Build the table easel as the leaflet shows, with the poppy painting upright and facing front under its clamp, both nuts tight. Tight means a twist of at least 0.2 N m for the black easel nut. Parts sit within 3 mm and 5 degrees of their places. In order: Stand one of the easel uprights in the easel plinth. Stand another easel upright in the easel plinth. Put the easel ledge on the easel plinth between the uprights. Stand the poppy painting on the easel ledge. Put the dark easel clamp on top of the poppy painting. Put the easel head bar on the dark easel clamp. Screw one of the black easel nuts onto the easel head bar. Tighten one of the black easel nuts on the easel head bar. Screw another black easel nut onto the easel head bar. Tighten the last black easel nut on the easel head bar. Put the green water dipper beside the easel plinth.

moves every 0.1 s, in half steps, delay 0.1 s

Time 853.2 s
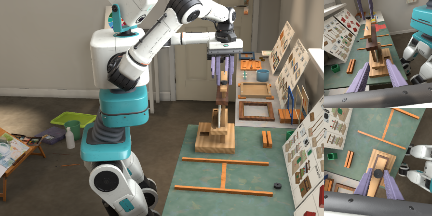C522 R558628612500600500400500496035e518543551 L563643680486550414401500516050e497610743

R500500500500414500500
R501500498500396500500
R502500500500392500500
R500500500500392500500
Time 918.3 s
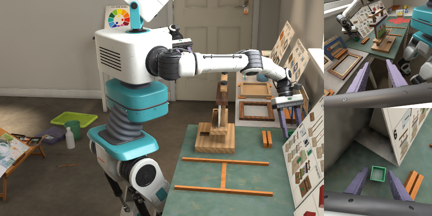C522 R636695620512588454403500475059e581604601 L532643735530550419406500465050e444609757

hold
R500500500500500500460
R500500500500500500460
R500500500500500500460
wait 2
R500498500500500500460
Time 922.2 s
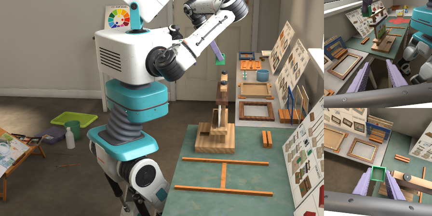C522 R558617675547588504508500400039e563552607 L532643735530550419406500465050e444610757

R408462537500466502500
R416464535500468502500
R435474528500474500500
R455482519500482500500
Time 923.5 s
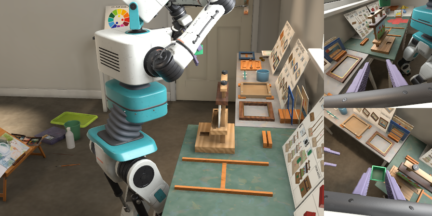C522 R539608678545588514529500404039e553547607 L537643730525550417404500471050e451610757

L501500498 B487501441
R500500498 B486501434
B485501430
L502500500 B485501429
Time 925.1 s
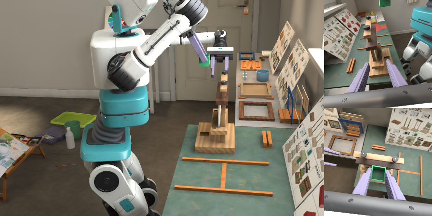C522 R542609633547588493484500401039e524547564 L563643681487550414401500515050e497610743

R498522500
R498548500
R498574500
R496594499
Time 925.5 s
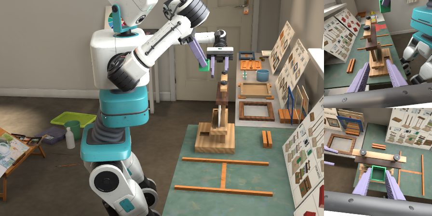C522 R542618633547588493484500401039e526550565 L563643681487550414401500515050e497610743

R496604499
R496606499500500500500
R494606499
R494606499
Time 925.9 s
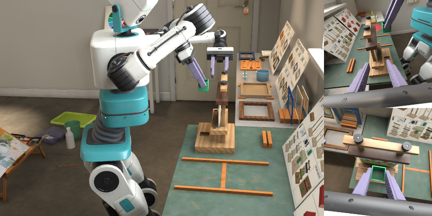C522 R541641632547588492484500401039e532558570 L563643681487550414401500515050e497610743

R496608499
R496608501e517546537
R494606501500500498500
R496602499
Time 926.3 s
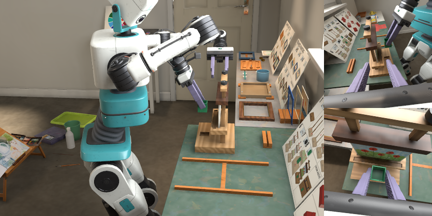C522 R540665632548588492484499401039e536569579 L563643681487550414401500515050e497610743

R500590498
R506576499
R510556500
R514538497
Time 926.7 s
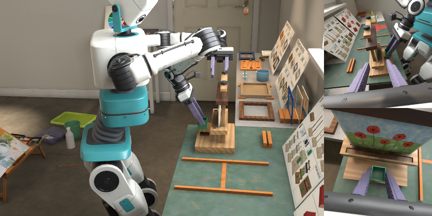C522 R541682632548587492484499401039e538580584 L563643681487550414401500515050e497610743

R510520498
hold
hold
hold
hold
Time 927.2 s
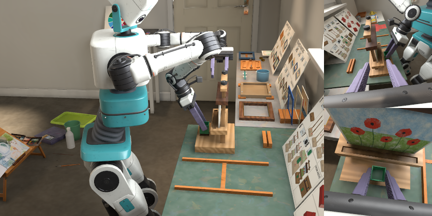C522 R542685632548587492484500401039e538582583 L563643681487550414401500515050e497610743

R500504502
R501508504
R500512502
R500514500
R500514500
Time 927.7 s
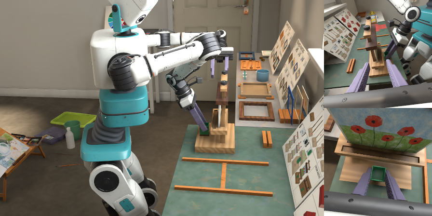C522 R542687632548587492484499401039e538584584 L563643681487550414401500515050e497610743

R500514500
R500516500
R500514500
R500508500
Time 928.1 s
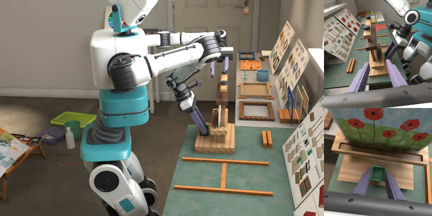C522 R542690632548587492484499401039e539586585 L563643681487550414401500515050e497610743

hold
hold
hold
R500500500500500500527
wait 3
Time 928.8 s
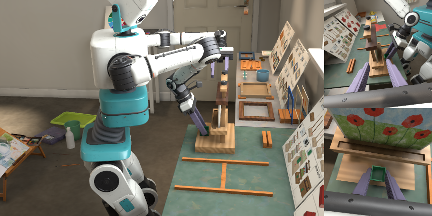C522 R542691632548587492484500401039e539586585 L563643681487550414401500515050e497610743

hold
hold
hold
hold
R498488500e498484499
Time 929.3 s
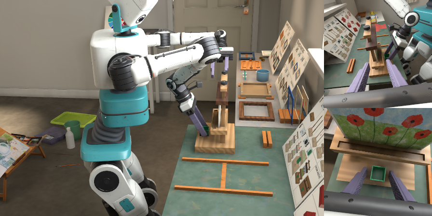C522 R542691632548587492484500401066e539586585 L563643681487550414401500515050e497610743

R492470502
R485448496
R477428481
R473424463
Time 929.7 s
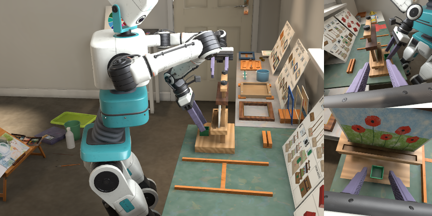C522 R539680631548588492484500401066e538578582 L563643681487550414401500515050e497610743

R472434445
R476448444e494452452
R483462457
R489478474
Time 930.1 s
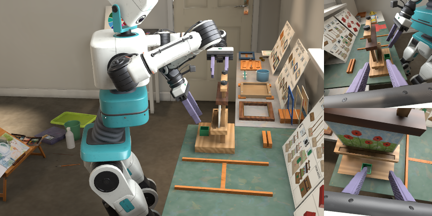C522 R533668620548587493485500401066e536568572 L563643681487550414401500515050e497610743

hold
hold
hold
hold
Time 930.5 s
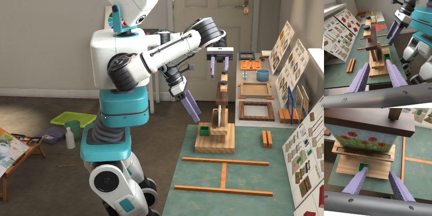C522 R533667619548587492484500401066e536568571 L563643681487550414401500515050e497610743

hold
hold
hold
hold
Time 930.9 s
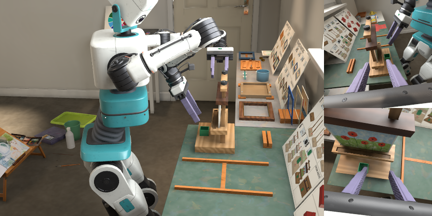C522 R533667619548587492484500401066e536568571 L563643681487550414401500515050e497610743

hold
hold
hold
hold
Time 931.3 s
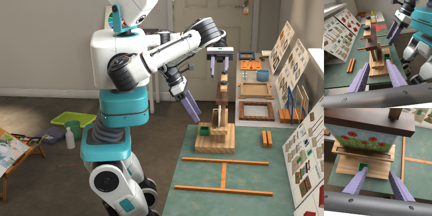C522 R533667619548587492484500401066e536568571 L563643681487550414401500515050e497610743

done
